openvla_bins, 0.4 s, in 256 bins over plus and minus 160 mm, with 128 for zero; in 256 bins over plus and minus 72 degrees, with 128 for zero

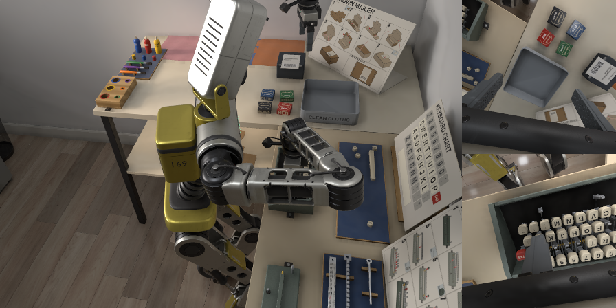R 196 81 1323, 7 72 69, 20 -69 70, 0. L 265 -408 1468, 7 72 69, -7 -68 73, 110. Base. Camera 1051, -7 -72 -69

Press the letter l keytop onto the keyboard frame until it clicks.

128 131 131 128 128 128 0 128 128 128 128 128 128 255 128 128 128
